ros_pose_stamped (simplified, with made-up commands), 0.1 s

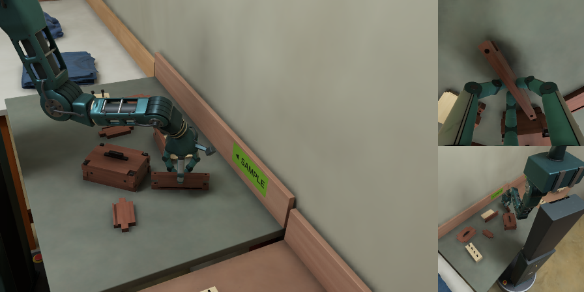R 494 -48 50, -1 0 -100, -86 -52 0, 18, tips 0 -17 151, 17 10 152, -14 8 151. Base. Camera 513 -1072 860, 7 82 -56, 100 -4 7
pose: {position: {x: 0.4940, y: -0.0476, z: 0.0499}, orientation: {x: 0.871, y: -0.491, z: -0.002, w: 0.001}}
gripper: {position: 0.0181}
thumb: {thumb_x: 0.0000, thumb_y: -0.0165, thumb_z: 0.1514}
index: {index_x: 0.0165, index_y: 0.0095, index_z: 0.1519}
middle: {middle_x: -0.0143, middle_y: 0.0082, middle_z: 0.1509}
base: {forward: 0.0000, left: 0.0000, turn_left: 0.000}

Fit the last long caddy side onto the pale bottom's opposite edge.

pose: {position: {x: 0.4946, y: -0.0463, z: 0.0608}, orientation: {x: 0.882, y: -0.472, z: 0.006, w: -0.004}}
gripper: {position: 0.0031}
thumb: {thumb_x: 0.0000, thumb_y: -0.0144, thumb_z: 0.1505}
index: {index_x: 0.0105, index_y: 0.0061, index_z: 0.1494}
middle: {middle_x: -0.0108, middle_y: 0.0063, middle_z: 0.1494}
base: {forward: 0.0001, left: 0.0000, turn_left: 0.000}
